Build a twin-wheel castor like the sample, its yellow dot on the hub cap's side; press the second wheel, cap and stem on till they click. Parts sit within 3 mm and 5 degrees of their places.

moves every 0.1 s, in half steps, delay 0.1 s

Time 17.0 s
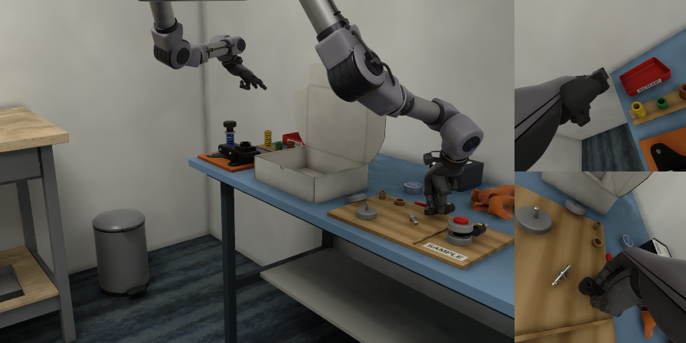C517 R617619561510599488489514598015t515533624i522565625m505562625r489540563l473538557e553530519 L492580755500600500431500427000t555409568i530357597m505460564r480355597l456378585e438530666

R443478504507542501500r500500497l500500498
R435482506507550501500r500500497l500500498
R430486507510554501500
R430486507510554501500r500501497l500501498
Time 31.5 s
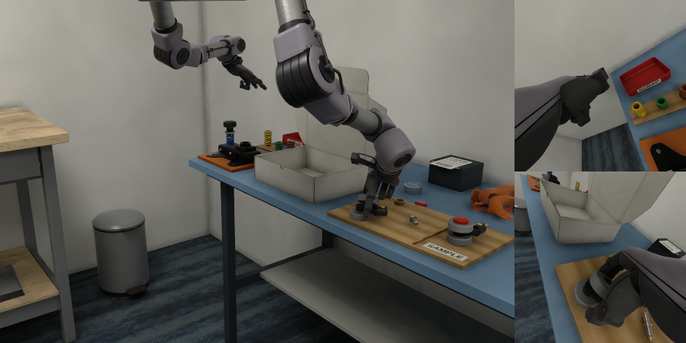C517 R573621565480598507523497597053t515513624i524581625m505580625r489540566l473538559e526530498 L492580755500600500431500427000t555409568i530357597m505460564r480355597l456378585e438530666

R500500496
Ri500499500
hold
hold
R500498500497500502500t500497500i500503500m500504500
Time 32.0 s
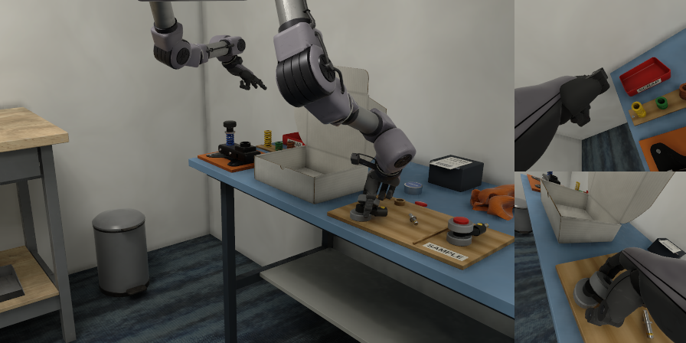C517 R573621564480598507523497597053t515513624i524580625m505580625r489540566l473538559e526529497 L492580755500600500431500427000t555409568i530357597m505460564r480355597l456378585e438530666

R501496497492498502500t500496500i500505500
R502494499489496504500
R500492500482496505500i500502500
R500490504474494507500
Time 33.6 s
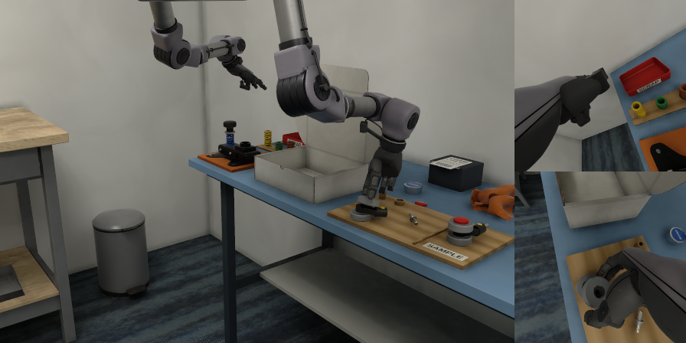C517 R575615565470583454508551586061t515509624i524585625m505584625r489540566l473538559e527540522 L492580755500600500431500427000t555409568i530357597m505460564r480355597l456378585e438530666

R499500498508502498500
R499502494516504496500
R500504491522506495500
R498504492524506494500
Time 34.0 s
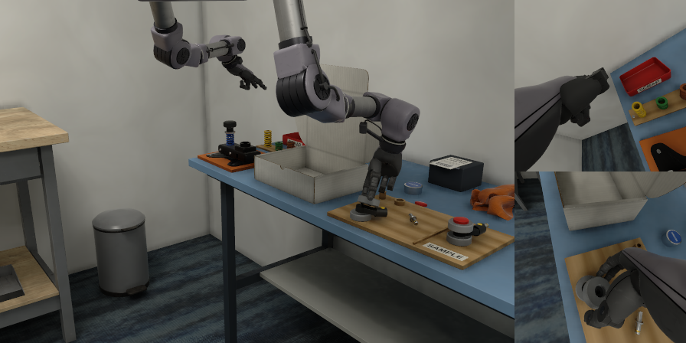C517 R574615566470586459510545589061t515509624i524585625m505584625r489540566l473538559e527539518 L492580755500600500431500427000t555409568i530357597m505460564r480355597l456378585e438530666

R496504493522506495500
R497502495519504497500
hold
hold
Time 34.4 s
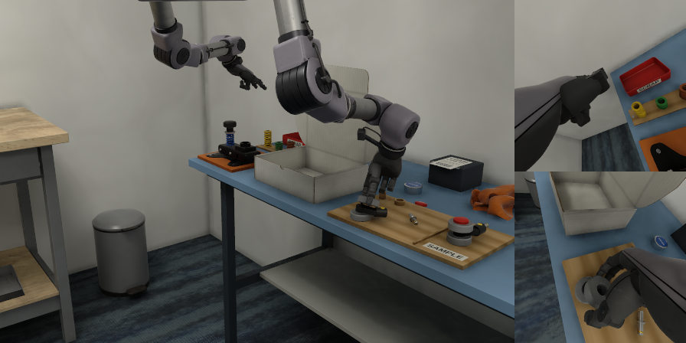C517 R574616565472593475515530594061t515509624i524585625m505584625r489540566l473538559e526535508 L492580755500600500431500427000t555409568i530357597m505460564r480355597l456378585e438530666

hold
hold
R501500502497500499500t500503500i500498500m500499500
R500500504494498501500t500506500i500495500m500495500
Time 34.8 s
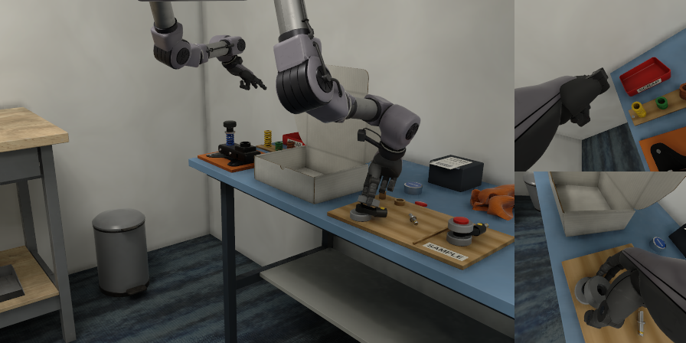C517 R574616565472593476515529595061t515509624i524585625m505584625r489540566l473538559e527535507 L492580755500600500431500427000t555409568i530357597m505460564r480355597l456378585e438530666

R500500504492498502500
R502500503t500505500i500495500m500495500
Rt500504500i500495500m500496500
R501500502t500499500i500495500m500501500
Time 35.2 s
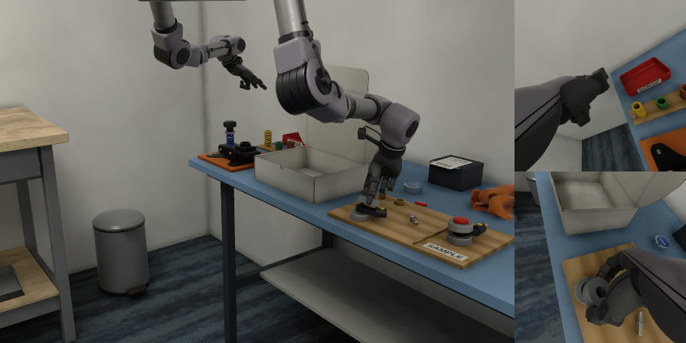C517 R574616565472592471514533593052t515514624i524580625m505580625r489540566l473538559e526536510 L492580755500600500431500427000t555409568i530357597m505460564r480355597l456378585e438530666

Rt501508500i500497500m500497500
R501500502498502501500t501517498i500494499m500493499r500500497l500500498
Rt502525496i499490499m500489498
R498498501500498500500r500500497l500500497
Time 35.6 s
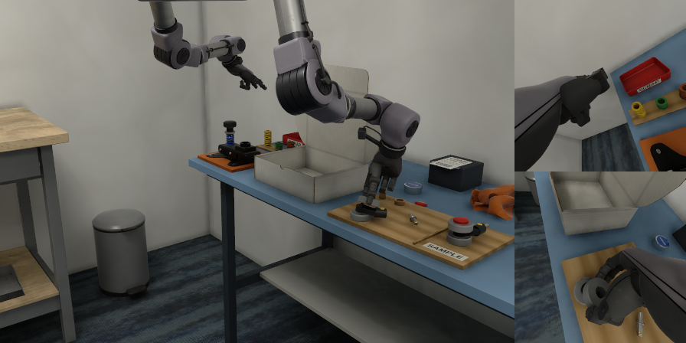C517 R574616565472591471514534593049t515515624i523579625m505579625r489540565l473538559e527536511 L492580755500600500431500427000t555409568i530357597m505460564r480355597l456378585e438530666

R497484499502498499500t502524495i499487498m500487497r500500497
R499472498503500498500l500500498
R499476498504500495500r500500497l500500498
R495488498507500492500
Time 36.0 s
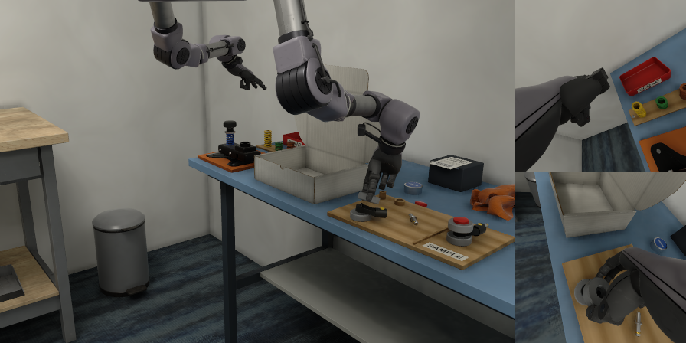C517 R574613566473592472514533593048t514516624i523578625m505579625r489540561l473538556e526535508 L492580755500600500431500427000t555409568i530357597m505460564r480355597l456378585e438530666

R493496499510500490500m500488497r500501497l500501498
R492500498510500490500
R493500499510500490500r500501498l500501498
R493500499511500491500
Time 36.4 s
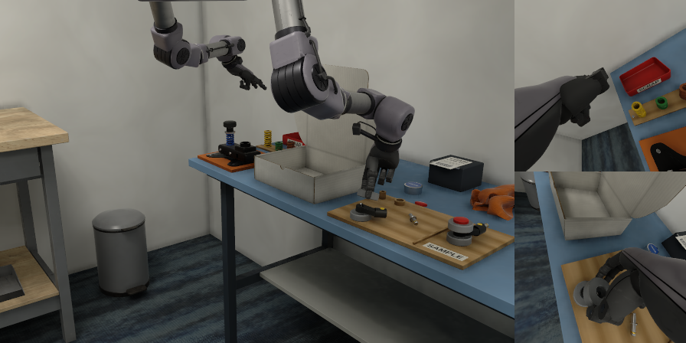C517 R573611565479595478516526595048t514516624i523578625m505579625r488541558l473539553e523533503 L492580755500600500431500427000t555409568i530357597m505460564r480355597l456378585e438530666

R492500498511500491500t503524495r500501499l500501498
R493498499512500489500
R493500499512500489500
R493500499510500490500
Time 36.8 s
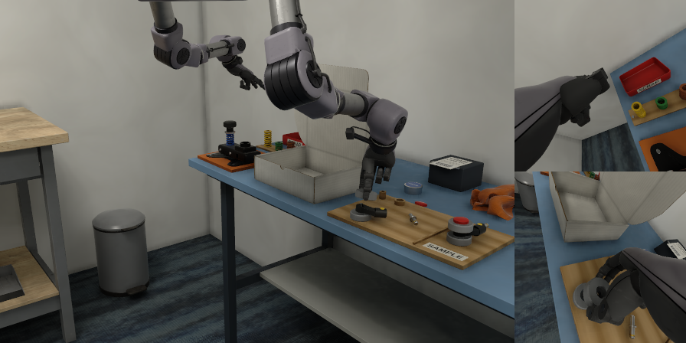C517 R572611566486598486517516597048t514516624i523578625m505579625r488542556l472540551e520531499 L492580755500600500431500427000t555409568i530357597m505460564r480355597l456378585e438530666

R495500498510500490500
R492500498510500490500
R492500498512500489500
R493500499512500489500
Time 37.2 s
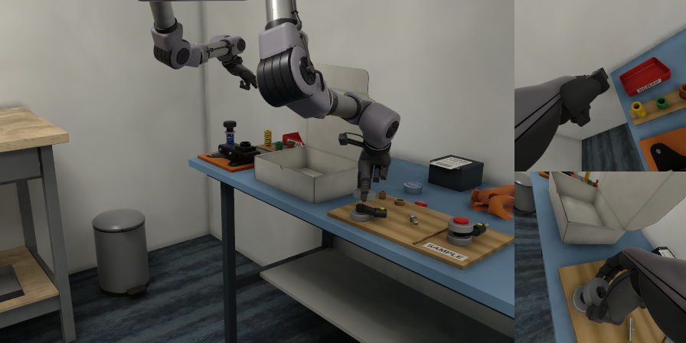C517 R571611566494600494518507598048t514516624i523578625m505579625r488542556l472540551e516529495 L492580755500600500431500427000t555409568i530357597m505460564r480355597l456378585e438530666

R493500499510500490500
R495500498508500493500
R497500499504500495500
hold
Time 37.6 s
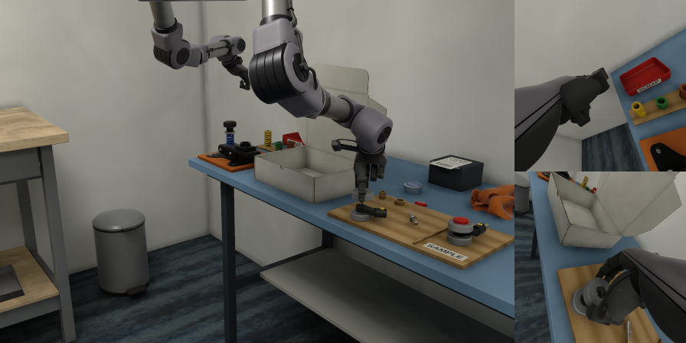C517 R569611566501600501518498598048t514516624i523578625m505579625r488542556l472540551e513527492 L492580755500600500431500427000t555409568i530357597m505460564r480355597l456378585e438530666

hold
hold
R500508500
R498516501497500499500
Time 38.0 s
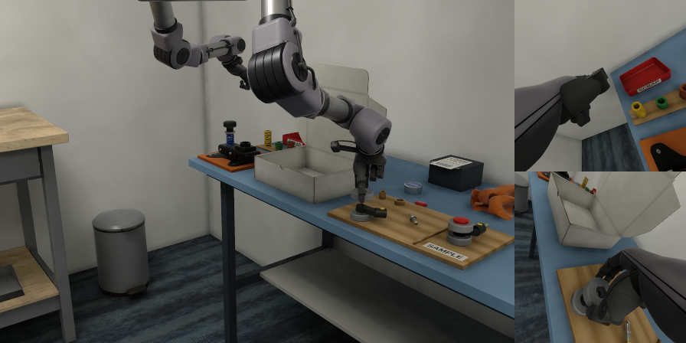C517 R569611566502600502518498598048t514516624i523578625m505579625r488542556l472540551e513527492 L492580755500600500431500427000t555409568i530357597m505460564r480355597l456378585e438530666

R497518502
R498516501499500498500
R500514500499500498500
R503512501
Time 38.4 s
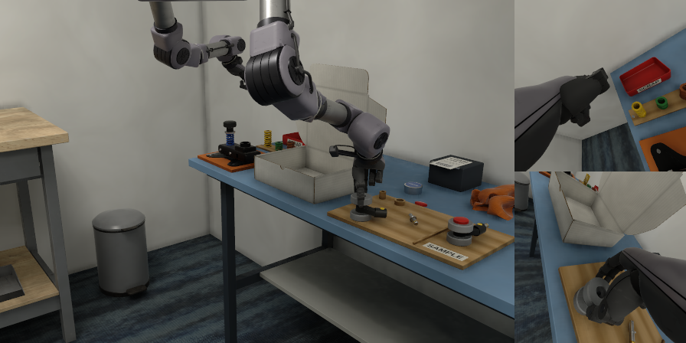C517 R569615566503600501518499598048t514516624i523578625m505579625r488542556l472540551e511529495 L492580755500600500431500427000t555409568i530357597m505460564r480355597l456378585e438530666

R509506504
R516502507
R519500510
R518498513
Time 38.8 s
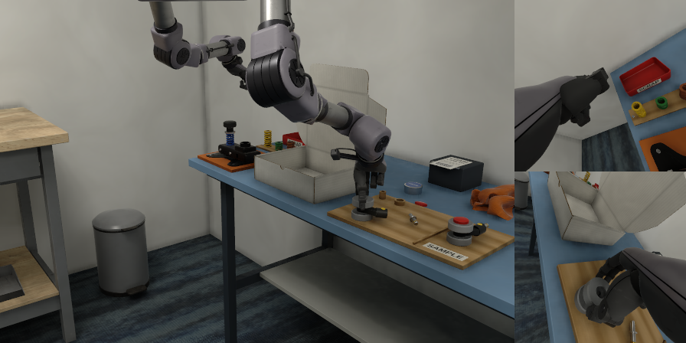C517 R571617567503600500518499598048t515516624i523578625m505579625r488542556l472540551e512530497 L492580755500600500431500427000t555409568i530357597m505460564r480355597l456378585e438530666

R511498508
hold
hold
R500500500500502500500t502518497i499491499m500491498
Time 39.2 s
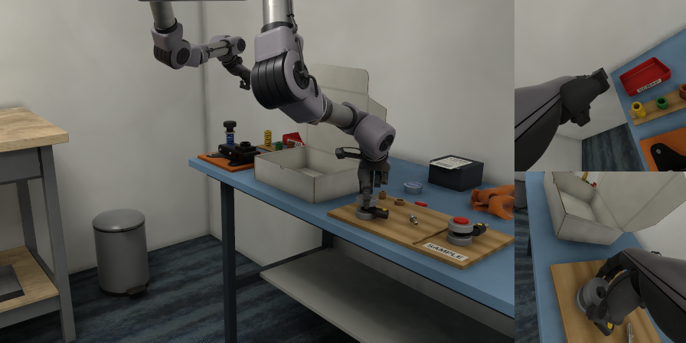C517 R573616568503600500518499598048t515516624i523578625m505579625r488542556l472540551e514531498 L492580755500600500431500427000t555409568i530357597m505460564r480355597l456378585e438530666

Rt501506500i500497500m500497500
Rt500499500i500501500m500501500
R500500500500498500500
Ri500501500m500501500
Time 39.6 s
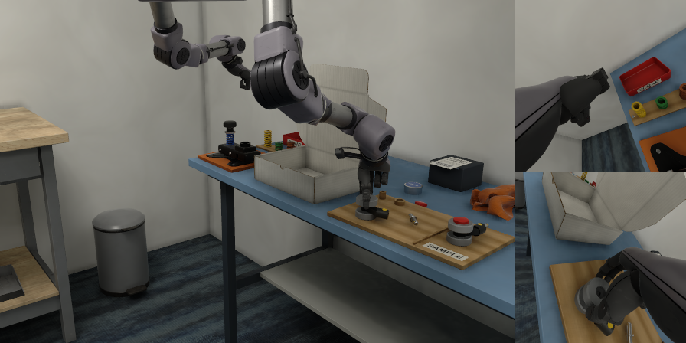C517 R573616568503600500519499598050t515514625i523579626m505580625r488542556l472540551e514531498 L492580755500600500431500427000t555409568i530357597m505460564r480355597l456378585e438530666

R500498500500498500500t500500499i500501500m500501500
R500484500t500498500i500503500m500503500
R501472497t500497500
R499472489
